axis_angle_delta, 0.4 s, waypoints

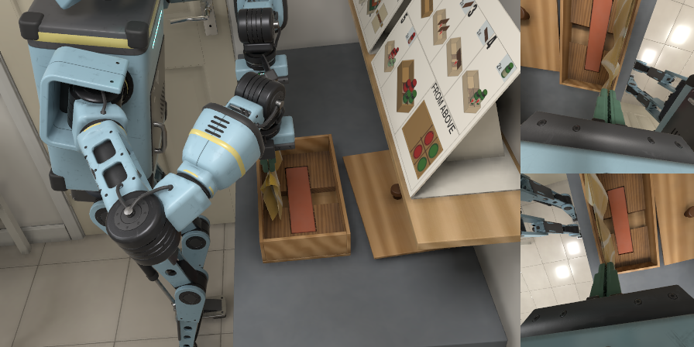R 348 -293 228, -1 20 -98, 100 4 -1, 2. L 347 -105 236, 0 -1 -100, -100 -2 0, 2. Camera 410 -1194 1038, -7 73 -68, 99 -1 -10

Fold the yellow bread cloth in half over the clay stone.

right position: -0.7 0.0 -3.5; rotation: -0.80 0.60 -0.01 0.5; gripper: 0.0
left position: -0.9 -0.1 -3.6; rotation: 0.60 0.80 -0.01 0.5; gripper: 0.0
